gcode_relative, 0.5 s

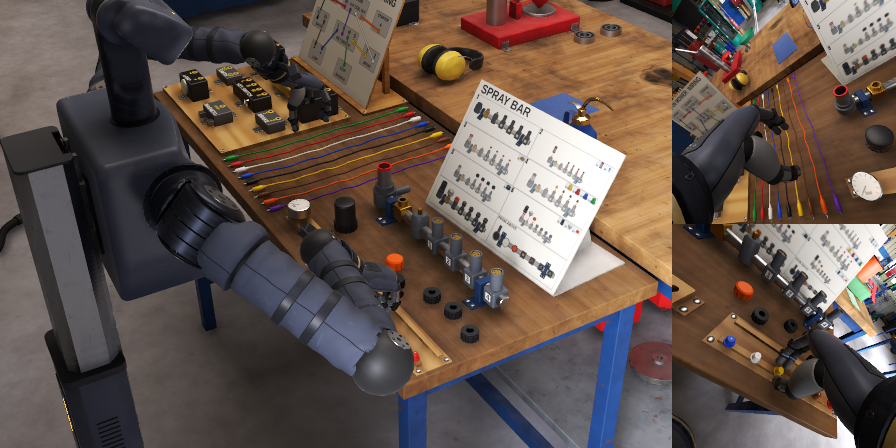R 405 -135 887, 5 0 -100, 100 2 5, 18, tips 15 30 124, 23 63 126, 6 63 126, -10 41 66, -22 39 59. L 496 327 1062, 0 0 -100, -98 -18 0, 60, tips 15 -9 124, 24 -84 125, 6 -85 126, -10 -40 66, -21 -39 60. Base. Camera -232 -1348 1985, 35 76 -55, 89 -45 -5

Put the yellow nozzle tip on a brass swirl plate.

T1 G91 G1 X0.0 Y0.0 Z0.0 A0.0 B0.0 C0.0 S0.0
T1 M100 (thumb) 0.2 5.7 0.1
T1 M100 (index) 0.2 -10.2 -0.7
T1 M100 (middle) 0.0 -9.5 -0.8
T2 G91 G1 X0.0 Y0.0 Z0.0 A0.0 B0.0 C0.0 S60.1
